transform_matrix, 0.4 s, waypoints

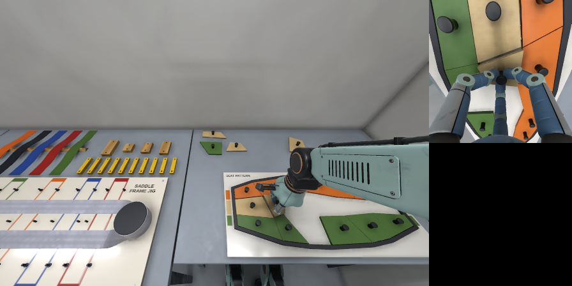R 268 -18 43, 3 -1 -100, 82 -57 3, 8, tips 0 -11 146, 12 7 146, -10 6 147. Base. Head 0 46. Camera 67 210 562, 70 0 -72, 0 -100 0
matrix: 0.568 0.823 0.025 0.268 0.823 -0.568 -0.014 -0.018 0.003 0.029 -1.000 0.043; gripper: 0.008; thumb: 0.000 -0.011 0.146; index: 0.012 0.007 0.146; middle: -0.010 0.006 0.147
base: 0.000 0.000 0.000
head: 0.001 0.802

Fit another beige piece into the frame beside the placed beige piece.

matrix: 0.568 0.822 0.024 0.268 0.823 -0.568 -0.014 -0.018 0.002 0.028 -1.000 0.031; gripper: 0.000; thumb: 0.000 0.000 0.140; index: -0.001 -0.001 0.139; middle: 0.004 -0.002 0.138
